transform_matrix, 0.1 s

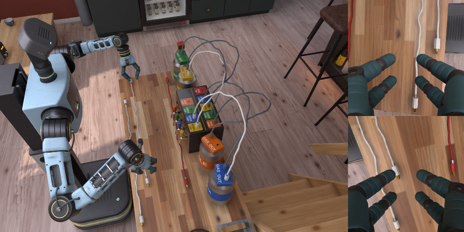R 375 -329 149, 20 19 -96, 95 -27 14, 28, tips 19 -22 132, 19 22 131, -19 22 131, -19 -22 131. L 385 276 140, 12 -37 -92, -99 -4 -11, 27, tips 18 22 131, 19 -22 131, -19 -22 131, -19 22 131. Base. Camera 399 -929 1206, 11 63 -77, 98 -21 -3
right matrix: 0.230 0.954 0.195 0.375 0.945 -0.266 0.188 -0.329 0.231 0.141 -0.963 0.149; gripper: 0.028; thumb: 0.019 -0.022 0.132; index: 0.019 0.022 0.131; middle: -0.019 0.022 0.131; ring: -0.019 -0.022 0.131
left matrix: -0.006 -0.993 0.120 0.385 -0.926 -0.039 -0.375 0.276 0.376 -0.113 -0.919 0.140; gripper: 0.027; thumb: 0.018 0.022 0.131; index: 0.019 -0.022 0.131; middle: -0.019 -0.022 0.131; ring: -0.019 0.022 0.131
base: 0.000 0.000 0.000

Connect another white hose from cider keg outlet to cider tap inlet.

right matrix: 0.043 0.998 0.054 0.361 0.995 -0.048 0.085 -0.304 0.087 0.050 -0.995 0.102
left matrix: -0.003 -0.999 0.038 0.372 -0.991 -0.002 -0.133 0.337 0.133 -0.038 -0.990 0.100
